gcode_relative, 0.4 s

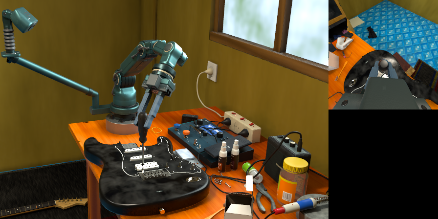R 459 -98 927, 37 -53 -76, -82 -57 0, 23. Camera 1474 -485 1359, -86 38 -34, 40 92 3

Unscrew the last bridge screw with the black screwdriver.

G91 G1 X-0.5 Y-0.3 Z-0.5 A0.0 B0.0 C-1.5 S0.0
